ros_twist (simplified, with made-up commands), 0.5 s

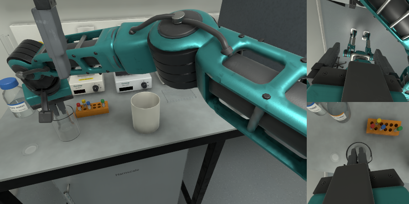R 574 146 104, 41 11 -91, 27 -96 1, 8. L 336 85 339, 0 0 -100, 0 -100 0, 94. Camera 124 -23 428, 77 -21 -60, -26 -97 0

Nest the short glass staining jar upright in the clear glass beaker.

right_twist: {linear: {x: 0.000, y: 0.000, z: -0.044}, angular: {x: 0.00, y: 0.00, z: 0.00}}
right_gripper: {position: 0.014}
left_twist: {linear: {x: 0.000, y: 0.000, z: 0.000}, angular: {x: 0.00, y: 0.00, z: 0.00}}
left_gripper: {position: 0.094}
